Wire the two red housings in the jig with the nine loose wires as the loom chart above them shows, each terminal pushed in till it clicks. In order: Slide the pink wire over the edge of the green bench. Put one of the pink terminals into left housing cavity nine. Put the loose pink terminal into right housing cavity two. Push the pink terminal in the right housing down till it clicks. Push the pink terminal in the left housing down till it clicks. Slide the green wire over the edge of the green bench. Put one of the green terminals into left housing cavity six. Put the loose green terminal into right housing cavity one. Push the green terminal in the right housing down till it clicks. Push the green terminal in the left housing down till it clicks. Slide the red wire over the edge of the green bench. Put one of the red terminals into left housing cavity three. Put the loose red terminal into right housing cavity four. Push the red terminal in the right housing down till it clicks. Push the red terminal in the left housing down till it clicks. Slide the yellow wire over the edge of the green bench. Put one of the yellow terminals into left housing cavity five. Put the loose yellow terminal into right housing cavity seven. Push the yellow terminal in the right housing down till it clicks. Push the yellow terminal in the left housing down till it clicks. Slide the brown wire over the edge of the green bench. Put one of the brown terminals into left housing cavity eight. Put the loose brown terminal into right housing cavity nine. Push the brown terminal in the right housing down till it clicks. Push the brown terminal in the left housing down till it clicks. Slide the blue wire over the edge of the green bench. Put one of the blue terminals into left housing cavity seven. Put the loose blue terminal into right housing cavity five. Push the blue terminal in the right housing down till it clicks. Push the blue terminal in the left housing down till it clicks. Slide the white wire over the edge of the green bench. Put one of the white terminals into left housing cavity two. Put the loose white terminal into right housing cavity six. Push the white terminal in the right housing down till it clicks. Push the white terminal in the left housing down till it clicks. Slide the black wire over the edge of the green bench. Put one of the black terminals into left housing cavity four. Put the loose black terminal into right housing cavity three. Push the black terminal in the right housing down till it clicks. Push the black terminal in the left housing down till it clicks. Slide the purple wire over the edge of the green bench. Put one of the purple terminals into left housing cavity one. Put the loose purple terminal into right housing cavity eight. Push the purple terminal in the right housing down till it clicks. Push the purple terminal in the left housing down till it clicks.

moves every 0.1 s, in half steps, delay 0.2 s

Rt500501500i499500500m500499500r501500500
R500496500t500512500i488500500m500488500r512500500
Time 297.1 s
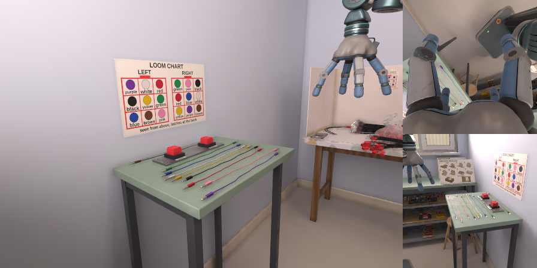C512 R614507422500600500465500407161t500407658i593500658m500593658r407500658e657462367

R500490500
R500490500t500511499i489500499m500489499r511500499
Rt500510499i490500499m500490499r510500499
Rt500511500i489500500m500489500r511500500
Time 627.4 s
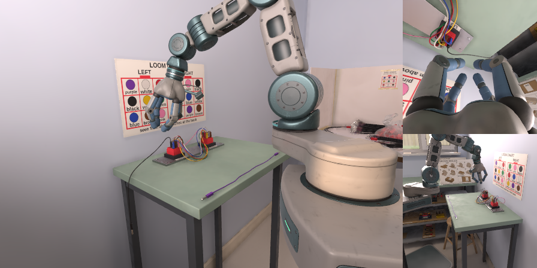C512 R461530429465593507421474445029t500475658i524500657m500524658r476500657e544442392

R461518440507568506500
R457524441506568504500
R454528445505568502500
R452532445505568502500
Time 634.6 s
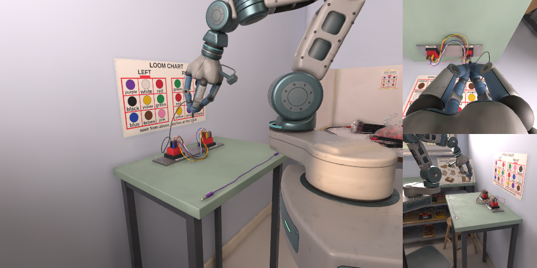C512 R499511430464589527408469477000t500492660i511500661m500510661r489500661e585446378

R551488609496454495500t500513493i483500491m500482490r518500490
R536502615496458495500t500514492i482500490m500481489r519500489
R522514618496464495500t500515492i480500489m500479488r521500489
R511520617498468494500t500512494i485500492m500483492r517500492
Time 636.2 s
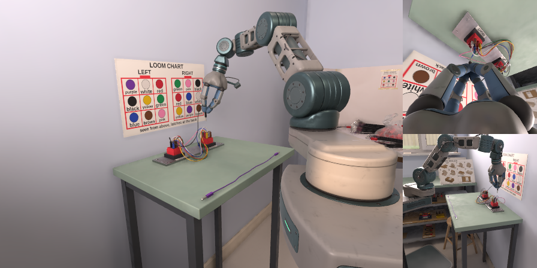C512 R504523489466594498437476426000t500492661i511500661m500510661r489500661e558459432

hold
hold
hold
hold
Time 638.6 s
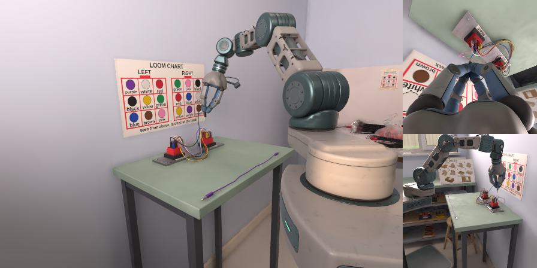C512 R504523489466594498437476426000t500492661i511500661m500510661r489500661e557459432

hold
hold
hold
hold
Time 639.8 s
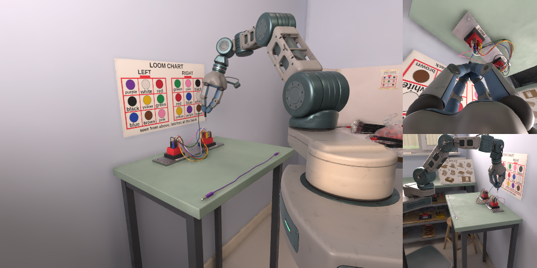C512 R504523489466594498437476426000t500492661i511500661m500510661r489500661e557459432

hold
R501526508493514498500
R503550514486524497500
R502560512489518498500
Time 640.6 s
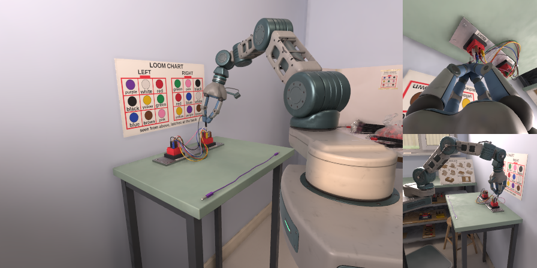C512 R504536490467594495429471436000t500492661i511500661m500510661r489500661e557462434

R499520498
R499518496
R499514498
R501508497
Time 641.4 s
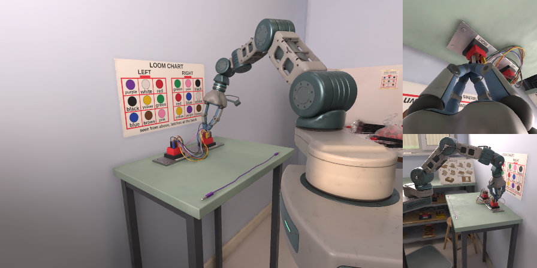C512 R504542490466594496429472436000t500492661i511500661m500510661r489500661e558463434

Ri485500492
hold
Rt500513493i484500491
R500506496t500514493i483500491m500481490r519500490
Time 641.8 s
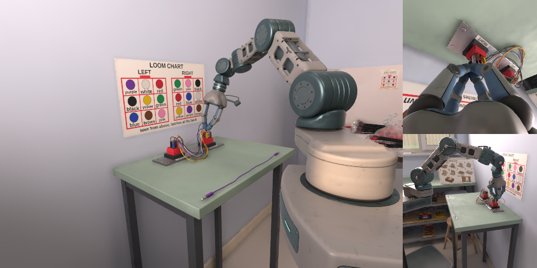C512 R504542490467594496429472436000t500492661i511500661m500510661r489500661e558463434

R500510494t500515492i481500490m500480489r520500489
R500514494i480500489m500479488r521500488
R502516495t500514493i483500491m500481490r519500490
Rt500506495i491500494m500490493r510500493
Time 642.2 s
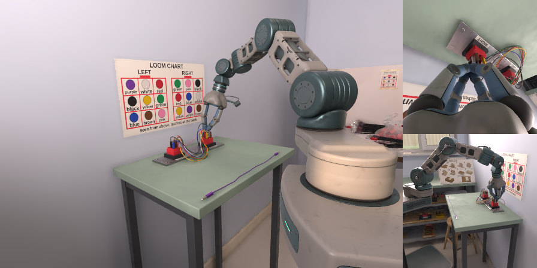C512 R504543489466594496429472436000t500492661i510500660m500510661r489500661e558462434

Rt500493497i505500497m500504496r497500496
R503508497t500483499i513500498m500513497r488500497
R503504497t500486498i515500498m500514497r487500497
Ri517500501m500513498r489500498
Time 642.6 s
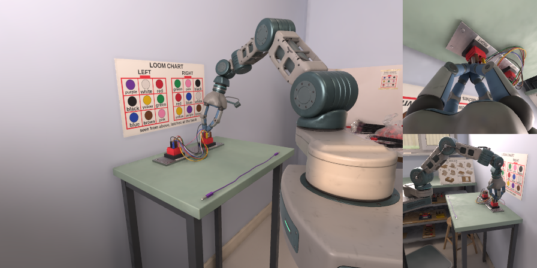C512 R504544489466594496429472436010t500485658i510500656m500514658r486500658e558462434

R501500497t500498499i519500503m500510499r495500500
R499498498i510500502m500507499r499500500
Ri510500503m500505500
Ri509500504m500502500
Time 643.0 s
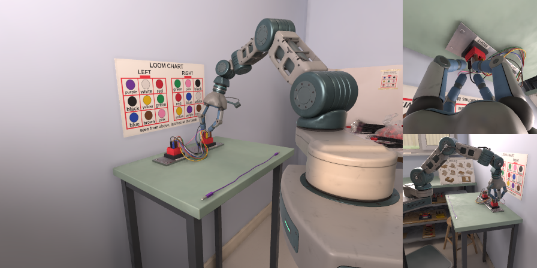C512 R504544489467594496429472436031t500476657i521500655m500526656r476500657e558462433

Rm500500501
R501498497t500492500i518500504m500508501r492500500
R501492497i520500504m500505501
R500486496497502499500i522500504m500503501
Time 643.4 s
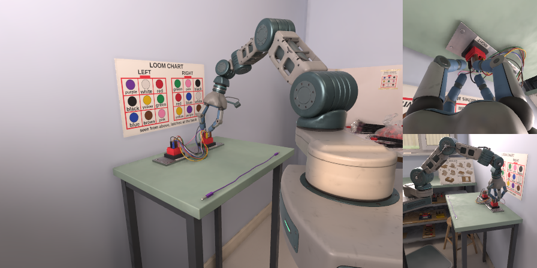C512 R504544489466594496429472436035t500475658i522500655m500529656r475500657e558462433

R495480493494510496500i520500504
R485478495490518495500i507500501r499500500
R474488493483526494500i493500499
R472496493479532491500i490500498
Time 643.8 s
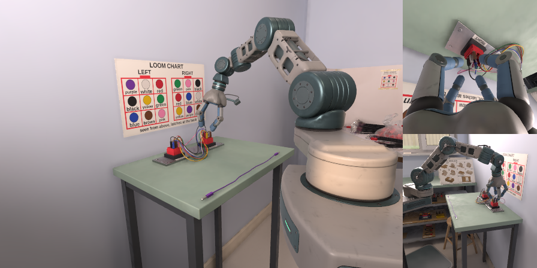C512 R502540488468595494424471442045t500469658i542500659m500532657r468500657e556462434

R476498494484526491500i491500499
R483500494490518495500
R488502496493510498500
R490504495
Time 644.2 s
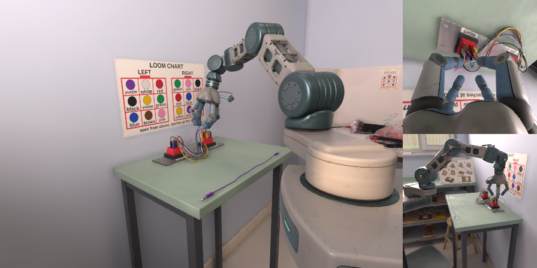C512 R497540486472595489412469463044t500468658i532500658m500532657r468500657e550465436

R492508496
R494510496
R497512499
R500514500
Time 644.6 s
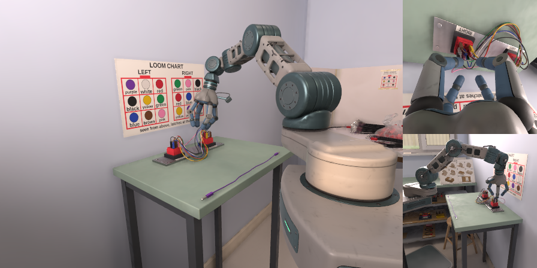C512 R496541486472595488412469463044t500469657i531500658m500532657r468500657e548465437

R502520499
R502528499
R504534499t500496502i500500499
R503538497t500492503
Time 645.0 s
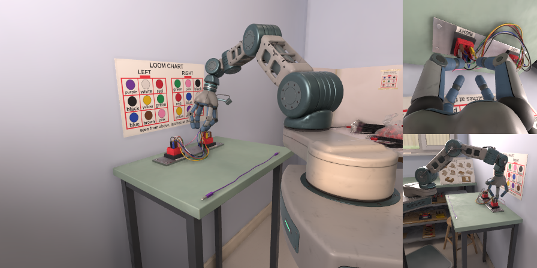C512 R496543486472595489412470463039t500474655i532500658m500532657r468500657e548465436

R504536492t500488505i499500499
R502534493t500485506
R499532498t500482508i497500499
R499530503t500480509
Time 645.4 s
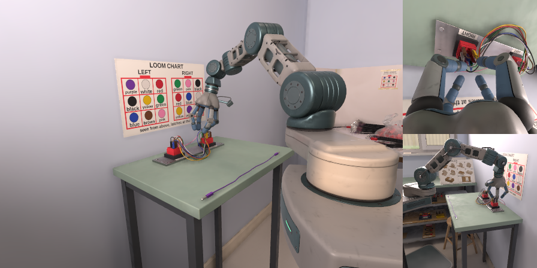C512 R497545486472595490412470463034t500479652i534500658m500532657r468500657e549464436

Rt500477509i496500499
R497530503t500475510
Rt500473510i495500499
R499532503t500471510
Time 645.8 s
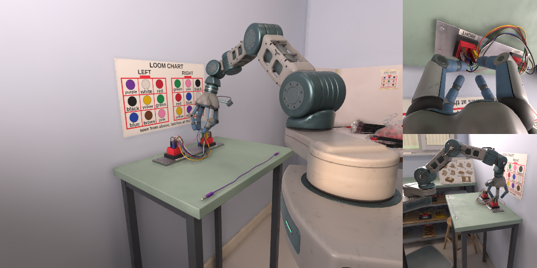C512 R497544486472596490412471463034t500479653i534500658m500532657r468500657e549465436

Rt500469509i494500499
Rt500468509
Rt500467508
R501530504t500465508
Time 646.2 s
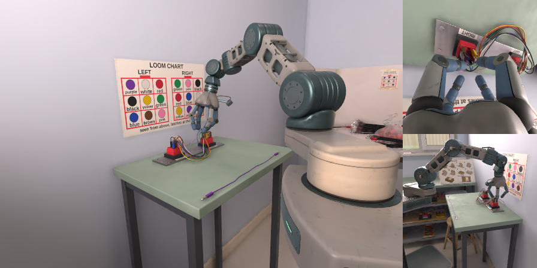C512 R497544486472596490412471463036t500477654i532500658m500532657r468500657e549465436

R502514506t500464508i495500498
R502494506t500464508
R504470505t500466506
R502452495499510498500i502500500
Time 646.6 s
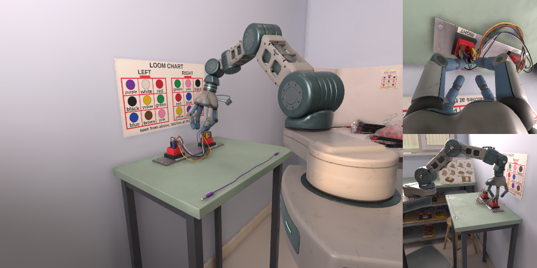C512 R496542486472595489412470462046t500467659i528500657m500532657r468500657e548465436

R481444471504526494500t500506499i503500501
R460454444507540489500t500523496e491436422
R452474433509550484500t500524496i502500501e482442411
R451488431510558481500t500515496
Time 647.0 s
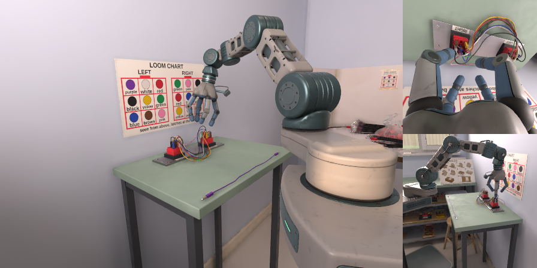C512 R491531479476597497404476483055t500458660i530500657m500532657r468500657e547457427

R450492429511560479500
R450494429511560479500
R448494430511560479500t500501500
R446494430511560479500
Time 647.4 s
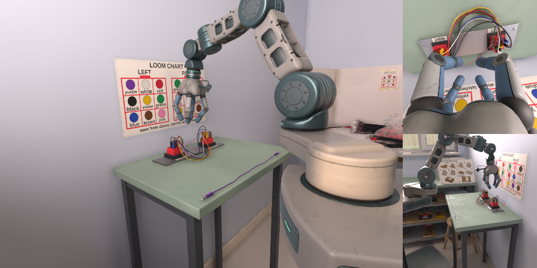C512 R483530466490599510403488520045t500468657i531500657m500532657r468500657e539449410

R446496428511560479500
R451506437510554481500
R467530457508540486500
R486546480503524490500
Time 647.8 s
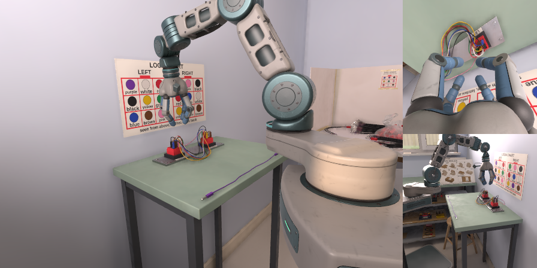C512 R472529452510598518419498559044t500468657i531500657m500532657r468500657e521450401

R499542496500510496500
R503532503
R507526508
R510522511
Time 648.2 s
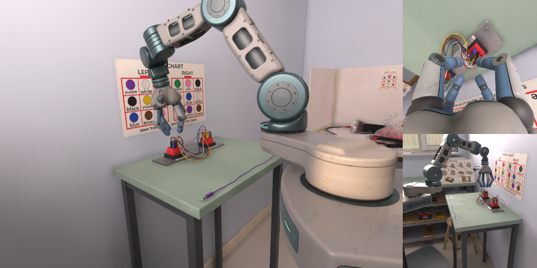C512 R471538450517597518426500567044t500468657i531500657m500532657r468500657e515453401

R508516510
R504512505
R503514501i501500500
R500516500
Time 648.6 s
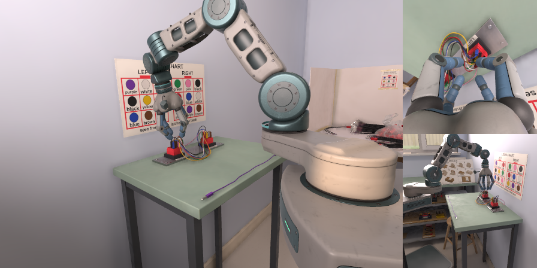C512 R473541452516597518426500567044t500468657i531500657m500532657r468500657e516453403

R499520496
R498526494
R500534494i507500503
R504534494i511500505
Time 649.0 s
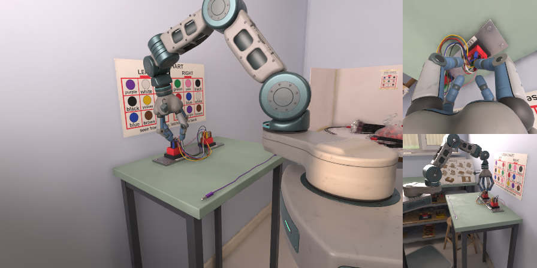C512 R472544451515597518426500567045t500468657i523500653m500532657r468500657e515453403

R508530497i517500508
R508526499i522500511
R506526504i525500512
R503524508i528500513r501500500
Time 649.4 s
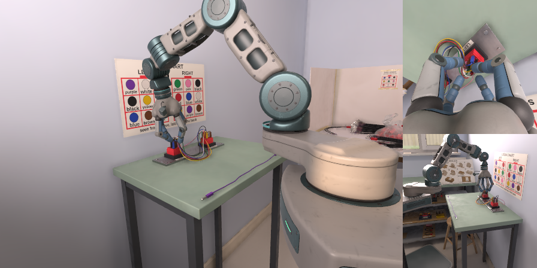C512 R471546449514597518426499567045t500468657i518500649m500532657r468500657e515453403

R503524508i532500513
R503526508i535500513r502500500
Ri538500513
Ri539500513
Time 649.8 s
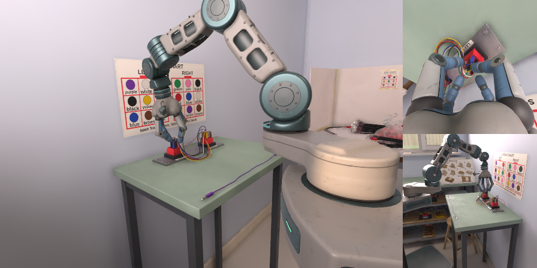C512 R471545450515597517426499567045t500468657i518500650m500532657r468500658e515454403

R502522506i540500512
R502506506i541500512e499506503
R500484504i541500511e501502497
R497458499i540500508r499500500
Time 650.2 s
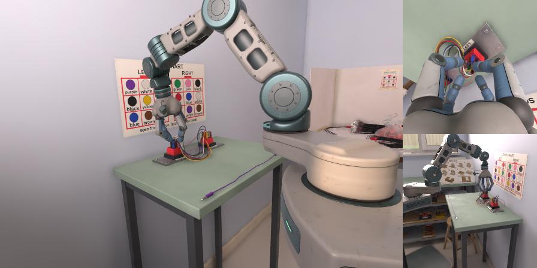C512 R471544450515597517426500567045t500468657i523500654m500532657r469500657e516454403

R501444485503502497500t500502500i502500501m500497499r503500499
R519442465504512494500t500513495i458500487m500480492r520500492
R540462447505520492500t500504500i510500496m500496500r503500500
R551492426504528488500i521500497
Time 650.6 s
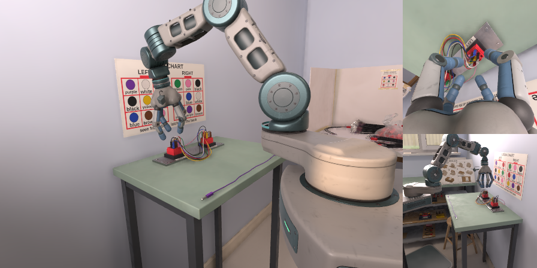C512 R473534447518597518428500570036t500472657i540500661m500527656r473500656e517451399

R563512411505532485500i518500500
R566518407505534485500i488500498
R567518409505534485500i487500499
R567520409505534485500i487500499
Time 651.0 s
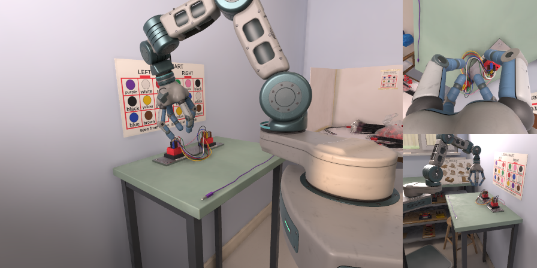C512 R486534430530594517446503584035t500473657i549500658m500527657r473500657e523446391

R567522409503534486500i487500499
R565524410504532488500i488500500e536490487
R562526415502528489500t500509497i488500496m500487495r513500495
R559528423501524491500t500521490i473500486m500469483r531500483
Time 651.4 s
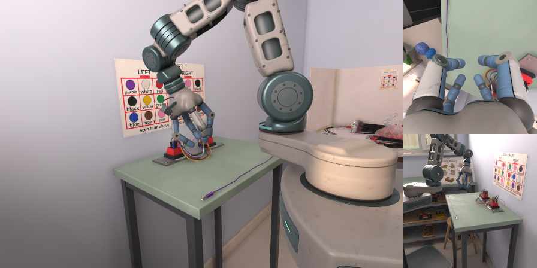C512 R500539410542590512467502595035t500473657i533500657m500527657r472500657e530443386

R552530427502520493500t500498501i498500501m500502501r498500501
R550534428500518494500i504500504
R547532436500516494500
R533524451499512496500
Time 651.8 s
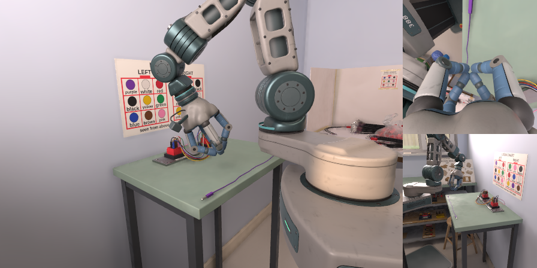C512 R512545394549587508482501598023t500478656i522500655m500519655r481500655e535442384

R522516468e504502505
R512508485497504499500e503502508
Re500502504
hold
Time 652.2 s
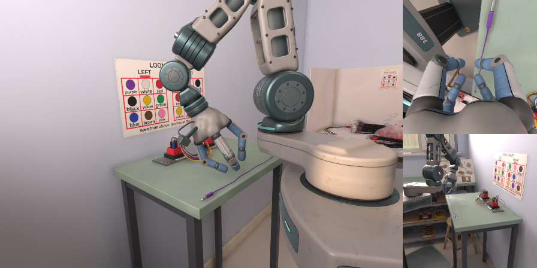C512 R518549387551586505488501599035t500473658i527500657m500527657r473500657e535442383

hold
R499518498
R497538497e470512505
R497542497e469516507
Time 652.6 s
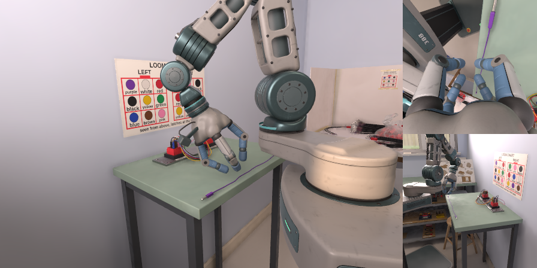C512 R518550387551586504488502599035t500473658i527500657m500527657r473500658e534442384

R500536500e476514505
R500528500e482510502
R497520499
R490510491
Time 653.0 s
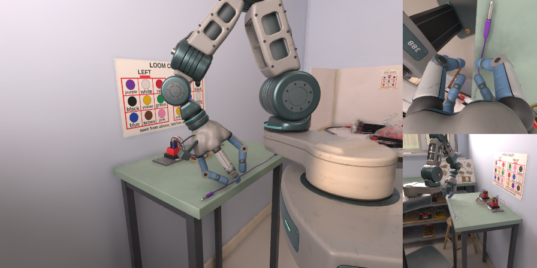C512 R517558386551586504488502599035t500473658i527500657m500527657r473500658e528445385

R480504480
R469502469i503500501
R463500464i504500502
R461500463i505500502
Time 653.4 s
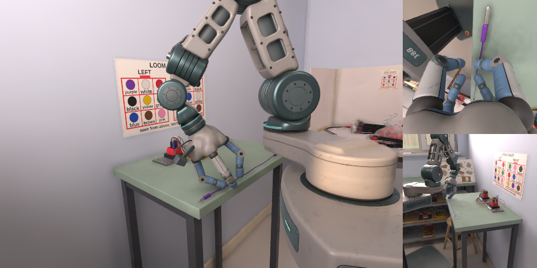C512 R512559381551586504488502599035t500473658i524500656m500527657r473500658e523446383

R459502464i506500502
R458502462
R458502462i507500502
R460502461
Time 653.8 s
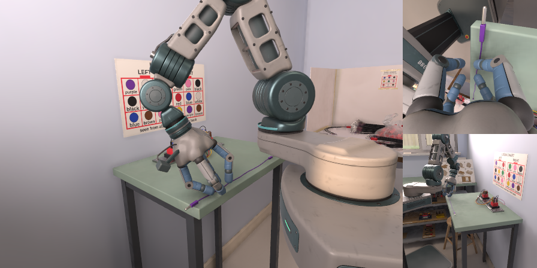C512 R504559374551586504488502599035t500473658i524500657m500527657r473500658e516448379

R461502463i508500502
R468502471i509500503
R478500480
R483492483i510500503
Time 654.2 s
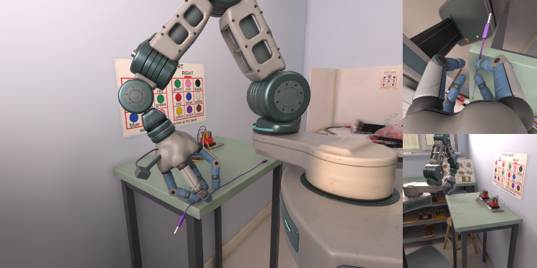C512 R497559367551586505488502599035t500473658i525500656m500527657r473500658e510450375

R482484481503500501500t500501500i505500502m500499500r501500500
R471490472515498507500t500509496i488500495m500487495r513500495
R458500462528498513500t500504500i493500499m500497500r504500500
R451512454539496518500t500511496i481500492m500484493r516500493
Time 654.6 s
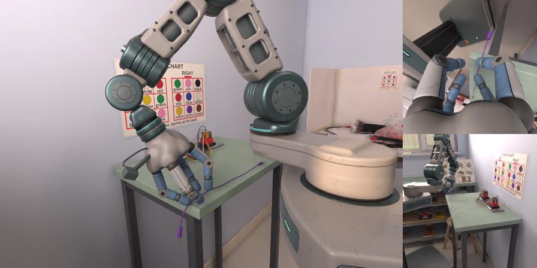C512 R492557363549587509488497599031t500475657i528500658m500524657r475500657e508449371

R449518455543496518500t500498502i501500502m500504502r497500502
R459518464536496517500i503500502m500504502
R474514476526496512500
R488506490514498508500
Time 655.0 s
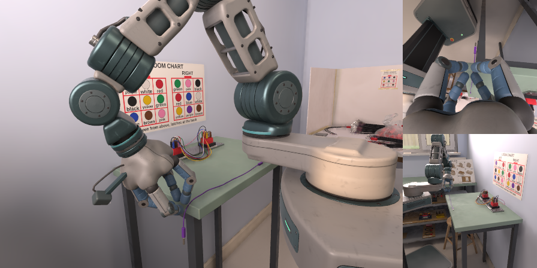C512 R481560354538586534488469594022t500479657i520500656m500520656r481500656e501453354

hold
R500500500
hold
hold
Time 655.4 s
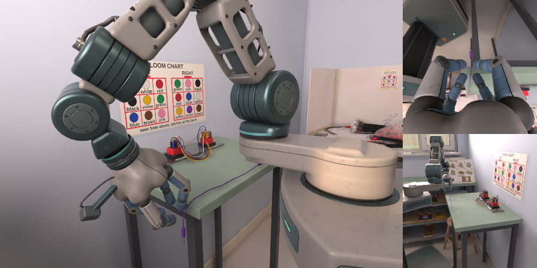C512 R480561353535585539488463592027t500477658i523500657m500523657r477500657e500454350

hold
hold
R501518504
R503538508498500501500
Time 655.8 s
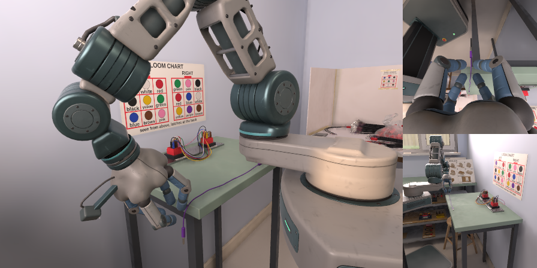C512 R480561353535585539488463592027t500477658i523500657m500523657r477500657e500454350

R504556511495500504500
R510562515494500507500
R516550520
R518530521t500505500i495500500m500496500r504500500
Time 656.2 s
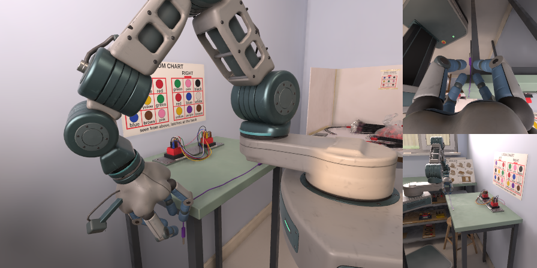C512 R481574356533587537489465593027t500477658i523500657m500523657r477500657e497457350

R515516518498500501500
R512506515t500506500i495500500m500495500r505500500
R507502508t500506500i495500500m500495500r505500500
Rt500506500i495500500m500495500r505500500
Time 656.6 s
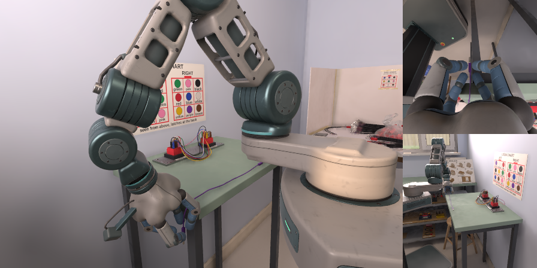C512 R484577359533587536489465593019t500482658i519500657m500519657r481500657e496458351

Rt500506500i495500500m500495500r505500500
Rt500506500i495500500m500495500r505500500
Rt500506500i495500500m500495500r505500500
Rt500501499i495500500m500495500r505500500
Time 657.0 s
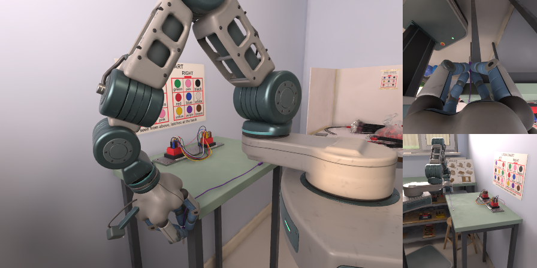C512 R484577359533587536489466593007t500488658i514500658m500514658r486500657e496458351

Ri494500500m500500499r506500500
Ri498500499m500500499r506500499
Rt500502499i497500498m500497498r503500498
Rt500507497i489500494m500489495r510500494
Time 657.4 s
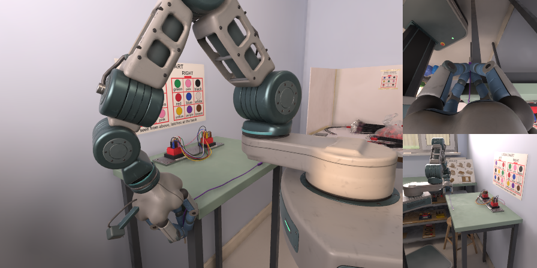C512 R484577359533587536489466593007t500488658i512500659m500514658r489500659e496458351

hold
Rm500490496
hold
hold
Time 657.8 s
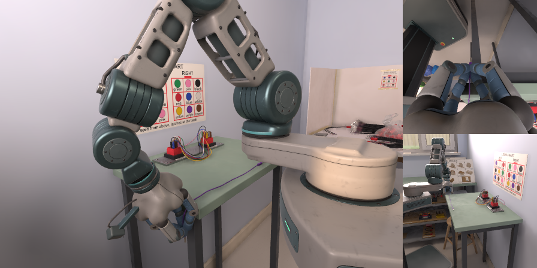C512 R484577359533587536489465593003t500489658i511500658m500512657r489500658e496458351

Re486490486
Re478484476
R499500498e480486475
Re483488478
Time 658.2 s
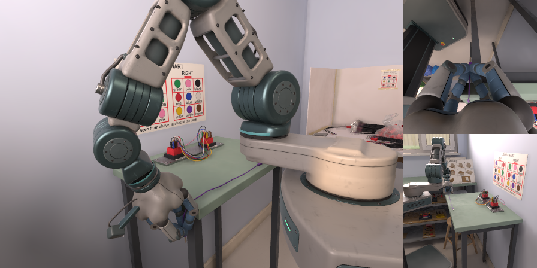C512 R484577359533587536489466593003t500489658i511500658m500512658r489500658e494457349

Re485488478
Re487490475
Re489492476
Re489492476
